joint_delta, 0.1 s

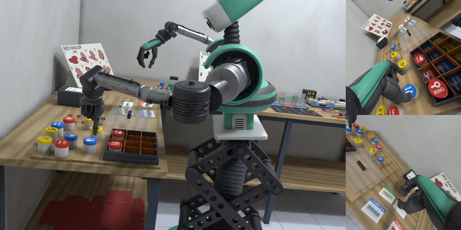R joints 83 101 -57 125 101 -65 2, 417 -341 1044, 1 0 -100, 91 41 1, 16, tips 15 31 124, 24 62 125, 6 62 125, -10 40 66, -22 39 59. L joints 75 70 -69 103 110 -64 -52, 482 233 897, 1 -2 -100, -24 97 -2, 36, tips 15 -11 124, 15 -82 125, 6 -43 74, -10 -41 66, -21 -39 59. Torso joints 220. Camera 169 1317 1298, 5 -96 -28, -99 -9 13

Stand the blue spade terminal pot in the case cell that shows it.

R500501500500501500500501t500501500i500499500m500499500r500500500l500500500 L499478506447520460422501t500500500i500500500m500500499r500500500l500500499
